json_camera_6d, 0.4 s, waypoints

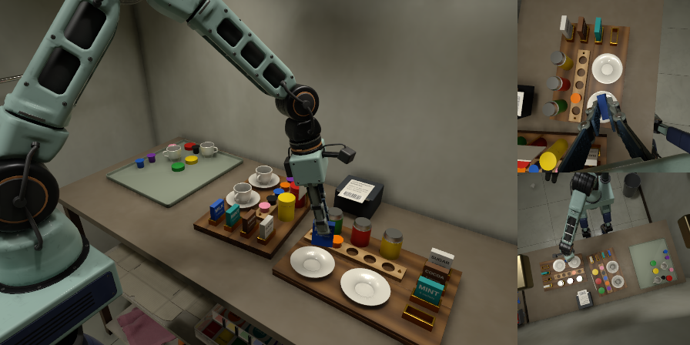R 143 111 771, 26 88 41, -26 47 -85, 15. Base. Camera 1424, -1 -87 -49
{"arm": {"position": [0.143, 0.111, 0.771], "rotation": [0.932, -0.111, -0.345, -0.258, 0.467, -0.846], "gripper": 0.015}, "base": [0.000, 0.000, 0.000]}

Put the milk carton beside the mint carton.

{"arm": {"position": [0.274, 0.163, 0.687], "rotation": [0.832, 0.000, -0.554, -0.503, 0.422, -0.755], "gripper": 0.014}, "base": [0.000, 0.000, 0.000]}
